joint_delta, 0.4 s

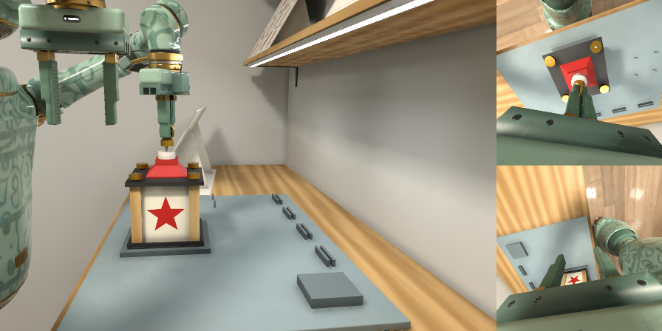R joints 144 64 -95 117 -114 145 90, 363 -302 292, 0 0 -100, -100 0 0, 55. L joints 128 11 -92 88 -101 115 9, 449 0 242, 1 0 -100, 50 87 0, 3. Torso joints 273. Base. Camera 487 -805 322, 16 97 -18, 99 -16 2

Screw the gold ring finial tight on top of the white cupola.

L491501498506497493508497
